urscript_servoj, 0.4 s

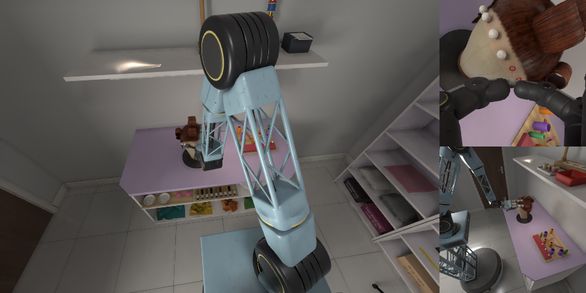R joints -20 33 3 139 15 -51 31, 676 203 232, 84 15 -52, 52 -50 69, 4, tips 0 -15 158, 30 102 174, 0 12 160, -30 100 175. Torso joints 549. Base. Camera 18 191 939, 66 -10 -74, -15 -99 0
servoj([-0.3497, 0.5689, 0.0560, 2.4245, 0.2685, -0.8824, 0.5365])
rq_move(249)
set_thumb([0.000, -0.015, 0.158])
set_index([0.030, 0.102, 0.174])
set_middle([0.000, 0.012, 0.160])
set_ring([-0.030, 0.100, 0.175])
set_torso([0.549])
set_base([0.000, 0.000, 0.0000])

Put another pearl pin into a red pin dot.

servoj([-0.3496, 0.5827, 0.0553, 2.4021, 0.2693, -0.8738, 0.5332])
rq_move(255)
set_thumb([0.000, -0.009, 0.154])
set_index([0.030, 0.108, 0.170])
set_middle([0.000, 0.002, 0.155])
set_ring([-0.030, 0.099, 0.175])
set_base([0.000, 0.000, -0.0004])
